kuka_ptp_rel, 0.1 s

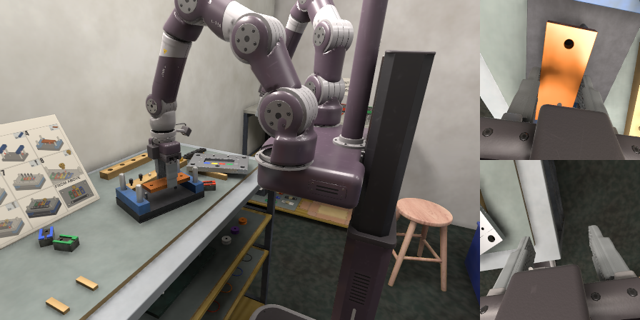R joints 42 -3 34 115 29 25 -68, 339 -376 196, 29 1 -96, 0 -100 -1, 70. L joints -3 29 22 107 -1 23 74, 417 170 85, -1 1 -100, 94 -34 -1, 48. Torso joints 773. Base. Camera -111 785 462, 40 -84 -36, -90 -44 3

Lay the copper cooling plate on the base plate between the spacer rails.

L: PTP_REL {A1 -0.27, A2 0.15, A3 -0.17, A4 -0.34, A5 0.00, A6 0.35, A7 0.27}
L: GRIP(38.8)
